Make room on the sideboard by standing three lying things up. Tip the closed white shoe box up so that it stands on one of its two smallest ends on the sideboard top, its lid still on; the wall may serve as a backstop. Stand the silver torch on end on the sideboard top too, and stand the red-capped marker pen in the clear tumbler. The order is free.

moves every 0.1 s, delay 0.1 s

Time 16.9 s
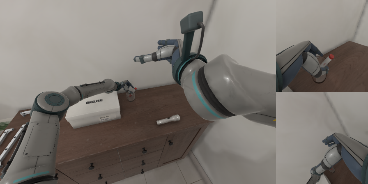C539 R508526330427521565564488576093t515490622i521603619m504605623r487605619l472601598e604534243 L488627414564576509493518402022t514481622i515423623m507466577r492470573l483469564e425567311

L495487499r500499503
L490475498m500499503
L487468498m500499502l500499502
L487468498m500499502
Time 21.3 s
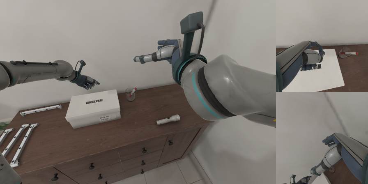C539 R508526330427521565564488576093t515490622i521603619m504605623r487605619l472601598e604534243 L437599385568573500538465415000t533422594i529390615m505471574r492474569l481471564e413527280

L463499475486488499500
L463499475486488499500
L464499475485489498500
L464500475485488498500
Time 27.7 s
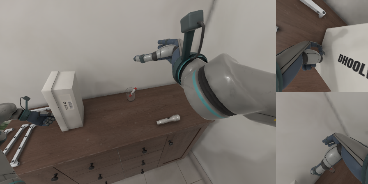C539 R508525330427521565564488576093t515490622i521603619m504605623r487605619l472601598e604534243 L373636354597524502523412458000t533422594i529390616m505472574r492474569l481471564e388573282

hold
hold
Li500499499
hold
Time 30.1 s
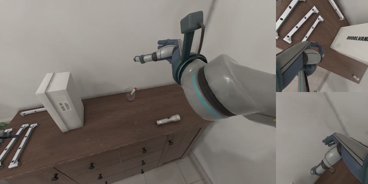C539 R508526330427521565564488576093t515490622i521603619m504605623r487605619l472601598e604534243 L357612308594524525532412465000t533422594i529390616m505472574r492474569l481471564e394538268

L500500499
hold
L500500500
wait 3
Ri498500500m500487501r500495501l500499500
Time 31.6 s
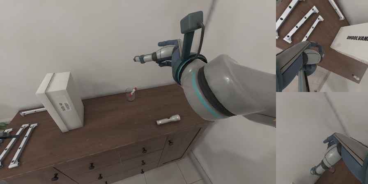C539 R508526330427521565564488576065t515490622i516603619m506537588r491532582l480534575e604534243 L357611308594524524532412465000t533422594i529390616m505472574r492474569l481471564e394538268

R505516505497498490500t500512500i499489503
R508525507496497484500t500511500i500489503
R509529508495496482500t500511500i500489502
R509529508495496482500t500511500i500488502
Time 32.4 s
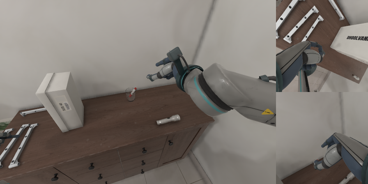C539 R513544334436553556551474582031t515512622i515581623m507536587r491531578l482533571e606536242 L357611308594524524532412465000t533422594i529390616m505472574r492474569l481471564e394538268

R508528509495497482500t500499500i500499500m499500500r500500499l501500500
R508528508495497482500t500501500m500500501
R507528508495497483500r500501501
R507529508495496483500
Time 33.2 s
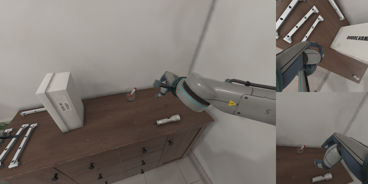C539 R521570341468586541525466591028t515515622i515579623m507536587r491532578l482532570e601533247 L357611308594524524532412465000t533422594i529390616m505472574r492474569l481471564e394538268

R507530508495496482500
R507529508495496483500
R507529508495497483500
R507530508496497482500
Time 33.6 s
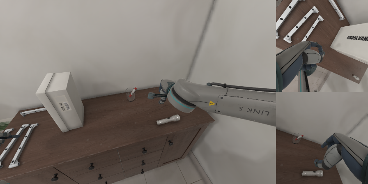C539 R526584345493594532509468594028t515515622i515579623m507536587r491532578l482532571e596531253 L357611308594524524532412465000t533422594i529390616m505472574r492474569l481471564e394538268

R507530509496497482500
R507530509495497483500
R507531508495496483500
R507531508495496482500
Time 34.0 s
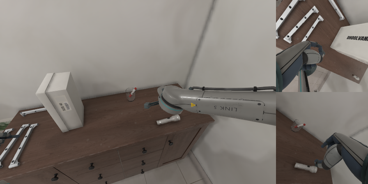C539 R530598348517595526498474597028t515515622i515580623m507536587r491532578l482532571e587528259 L357612308594524524532412465000t533422594i529390616m505472574r492474569l481471564e394538268

R507531508496497482500
R507531508496497482500
R507530508496496483500
R507531508495496483500
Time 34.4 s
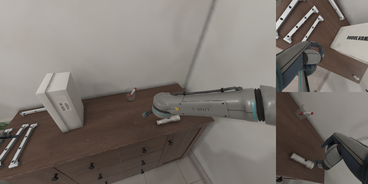C539 R534611352540589521487483598028t515515622i515580623m507536587r491532578l482532571e576528267 L357611308594524524532412465000t533422594i529390616m505472574r492474569l481471564e394538268

R507531508495497482500e474511520
R507532507496497483500
R508533507496497485500
R511534506497497489500
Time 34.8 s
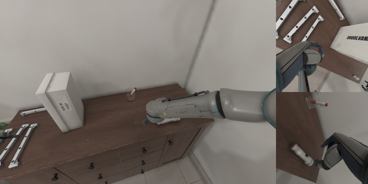C539 R538624355561577518479495598028t515515622i515580623m507536587r491532578l482532571e565533276 L357611308594524524532412465000t533422594i529390616m505472574r492474569l481471564e394538268

R514535506499498494500
R513530504
R507516501
R502504500
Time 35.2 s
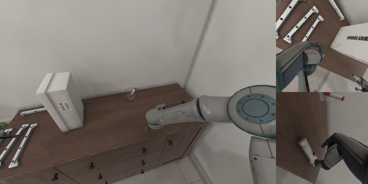C539 R543638357569570517476500597028t515515622i515580623m507536587r491532578l482532571e560540282 L357611308594524524532412465000t533422594i529390616m505472574r492474569l481471564e394538268

hold
hold
R502511500
R504521500500499500500
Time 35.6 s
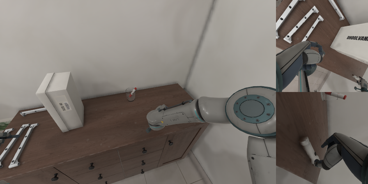C539 R544639358569571517476500597028t515515622i515580623m507536587r491532578l482532571e560541283 L357611308594524524532412465000t533422594i529390616m505472574r492474569l481471564e394538269

R504522500
R503516501
R503514500
R503512500
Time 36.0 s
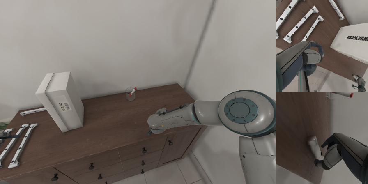C539 R545647358569571518475500597028t515515622i515580623m507536587r491532578l482532571e560546285 L357611308594524524532412465000t533422594i529390616m505472574r492474569l481471564e394538268

R502508500
hold
R500500500
Rt500507500i500494500
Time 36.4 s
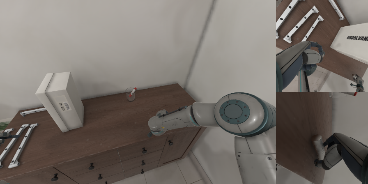C539 R546651358568571518475500597028t515515622i515580623m507536587r491532578l482532571e559548287 L357611308594524524532412465000t533422594i529390616m505472574r492474569l481471564e394538268

hold
hold
Rt500503500i500495500
Rt500503500
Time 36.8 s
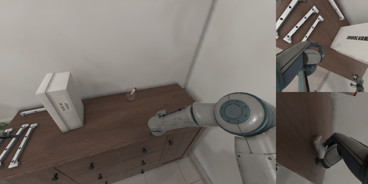C539 R546651358568571518475500597018t515521622i516574623m507536587r491532578l482532571e560548287 L357611308594524524532412465000t533422594i529390616m505472574r492474569l481471564e394538268

Rt500503500i500496500
Rt500505500i500495500
Rt500505500i500495500
Rt500505500i500495500
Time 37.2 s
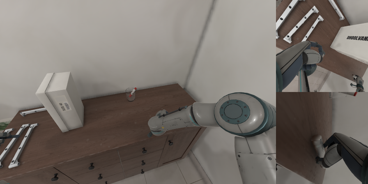C539 R546651358568571518475500597012t516525622i516568623m507536587r491532578l482532571e560548287 L357611308594524524532412465000t533422594i529390616m505472574r492474569l481471564e394538268

Rt500501499i500498500
Rt501513496i502487498m500499498r500499498l501500499
Rt502525490i504475493m500498496r500499496l501499496
Rt503533485i505467488m500498496l502499496
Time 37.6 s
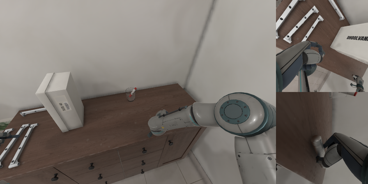C539 R546651358568571518475500597008t516527622i516565623m507536586r492531578l482532570e560548287 L357611308594524524532412465000t533422594i529390616m505472574r492474569l481471564e394538268

Rm500498496r500499496l502499496
Rt504534485i504468488m500498496r500499496l502499496
Rm500498496r500499496l501499496
Rm500499496r500499496l501499496
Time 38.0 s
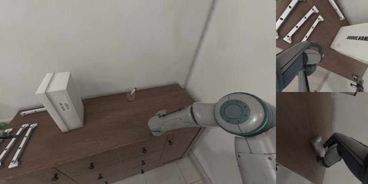C539 R546651358568571518475500597005t515528622i516564623m507533581r492530573l483531564e560548287 L357611308594524524532412465000t533422594i529390616m505472574r492474569l481471564e394538268

R500498501500501501500m500499496r500499496l501500496
R499491503501503507500t505534484m500499496r500499496
R499482505502506514500m500499496r500499496l500500498
R500478505503507517500m500500496r500499496l500500498
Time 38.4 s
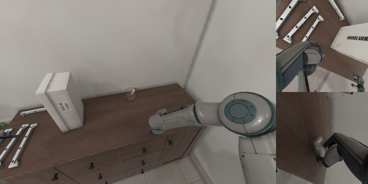C539 R546649358564575517478497598005t515528622i516564623m507532576r492529569l484530559e562547286 L357611308594524524532412465000t533422594i529390616m505472574r492474569l481471564e394538268

R500478505504507518500e530494489
R500480504503507517500m500500498r500500497l500501499e529498490
R500482504503508517500m500501498r500500497
R500483503503507517500
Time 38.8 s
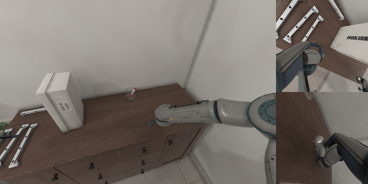C539 R545640360544589514491489599005t516528622i516564623m507532572r492528566l483530557e574545281 L357611308594524524532412465000t533422594i529390616m505472574r492474569l481471564e394538268

R500484502503507517500
R501485502503507517500
R502486501503508517500
R502488501504508517500
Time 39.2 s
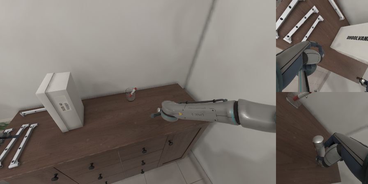C539 R544634362521597515506483598005t516528622i516564623m507533571r492528565l483531557e584545277 L357612308594524524532412465000t533422594i529390616m505472574r492474569l481471564e394538268

R502490501504507517500
R503491500503507517500
R504492499503507517500
R505493499503507516500
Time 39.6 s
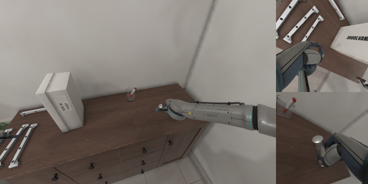C539 R544630362498598519521482596005t516528622i516564623m507533571r492528565l483531557e593548272 L357612308594524524532412465000t533422594i529390616m505472574r492474569l481471564e394538268

R506495499503508517500
R506496498503508517500
R507497498503507517500e521519486
R508497498504507517500
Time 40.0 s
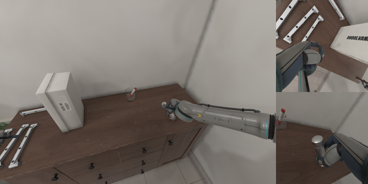C539 R546627362476594525536485592005t516528622i516564623m507533571r492528565l483531557e602553266 L357612308594524524532412465000t533422594i529390616m505472574r492474569l481471564e394538268

R510498497504507517500
R510499496503507517500
R511501497503507517500
R512502497503507517500
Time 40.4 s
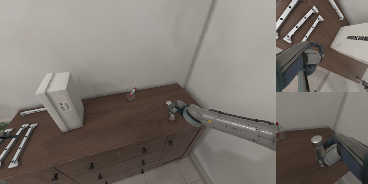C539 R550626361456584533549491587005t515528622i516564623m507533571r492528565l483531557e610561259 L357611308594524524532412465000t533422594i529390616m505472574r492474569l481471564e394538268

R512504496503507516500
R509506497502505512500
R506509498502504508500
R503511499
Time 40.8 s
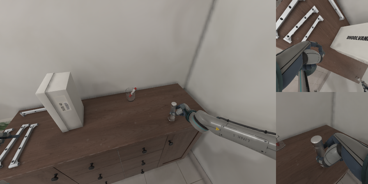C539 R553628360443572540557499582005t515528622i516564623m507533571r492528565l483531557e615568253 L357611308594524524532412465000t533422594i529390616m505472574r492474569l481471564e394538268

R501512499
R500507500
hold
hold
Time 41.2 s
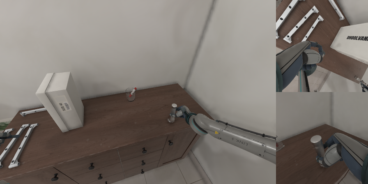C539 R554631360442570542558500581005t515528622i516564623m507533571r492528565l483531557e616571253 L357611308594524524532412465000t533422594i529390616m505472574r492474569l481471564e394538269

hold
R499503500t504526489i503476492m500500499
Rt501509497i501492498
Rt500499500i501501500m500500501r500500499
Rt499496500i500502500m500500501r500499500
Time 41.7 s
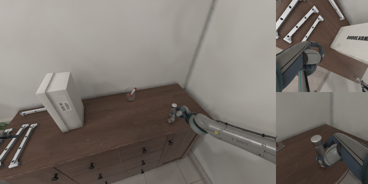C539 R554632360442570542558500581005t516528622i515565623m507533571r492528565l483531557e616571253 L357611308594524524532412465000t533422594i529390616m505472574r492474569l481471564e394538269

Rt499495500i500504500r499500500
Rt500485500i500516500m500501507r500501505l500500506
Rt500489500i500516500m500502507r500501506l500500505
Rt500493500m500502510r500503509l499501509
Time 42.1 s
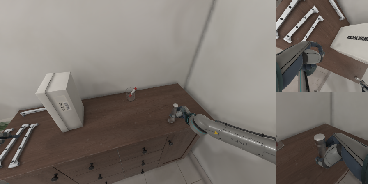C539 R554632360442570542558500581016t515521622i516572623m507533573r492528567l483531558e616572253 L357611308594524524532412465000t533422594i529390616m505472574r492474569l481471564e394538268

R501497499i500502500m499502508r499502506l499501506
R506486496i500498500m499502507r499502506l499501507
R512474492l500501505
R515468489m500501503
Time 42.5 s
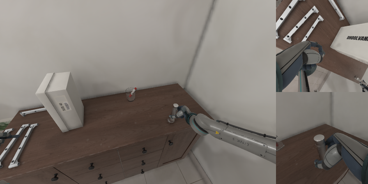C539 R554631359442570541558500581029t515514622i516582623m506535583r492530575l482532566e616570251 L357611308594524524532412465000t533422594i529390616m505472574r492474569l481471564e394538268

R515467489e507492477
R514467490i499500500
R513466491t500495500i499506500
R511462492499500501500t500483500i500517498
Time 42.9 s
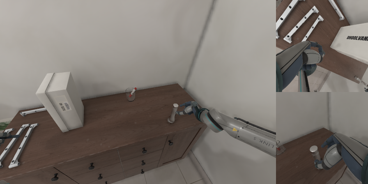C539 R561616355442570542558500581029t515514622i516581623m506536587r491531578l482532570e619566241 L357611308594524524532412465000t533422594i529390616m505472574r492474569l481471564e394538269

R508459494t500477500i501521496
R505455497
R503452499
R501451500
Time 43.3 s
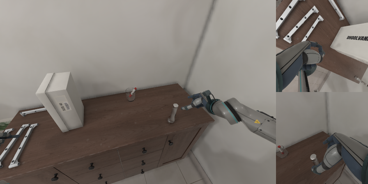C539 R565598352442570542558500581060t515493622i516601619m506536587r491531578l482532570e620562234 L357611308594524524532412465000t533422594i529390616m505472574r492474569l481471564e394538269

R500452500
R500470500
R500489500
hold
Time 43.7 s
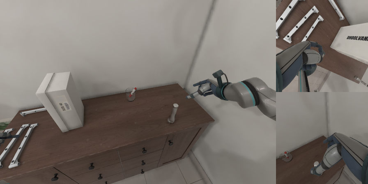C539 R566580352442570542558500581064t515490622i516603619m506536587r491531578l482532570e619557234 L357611308594524524532412465000t533422594i529390616m505472574r492474569l481471564e394538268

hold
hold
hold
hold
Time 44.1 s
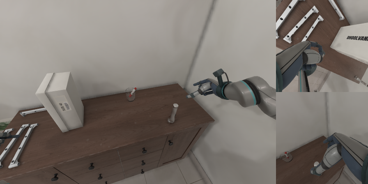C539 R566579352442570541558500581064t515490622i516603619m506536587r491531578l482532570e619557234 L357611308594524524532412465000t533422594i529390616m505472574r492474569l481471564e394538268

hold
hold
hold
hold
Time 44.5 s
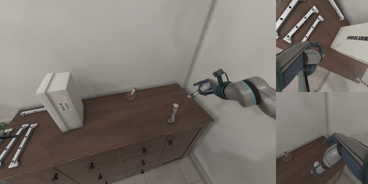C539 R566579352442570541558500581064t515490622i516603619m506536587r491531578l482532570e619557234 L357611308594524524532412465000t533422594i529390616m505472574r492474569l481471564e394538268

hold
hold
hold
hold
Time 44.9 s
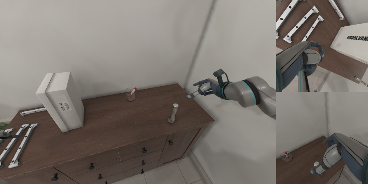C539 R566579352442570541558500581064t515490622i516603619m506536587r491531578l482532570e619557234 L357611308594524524532412465000t533422594i529390616m505472574r492474569l481471564e394538268

done
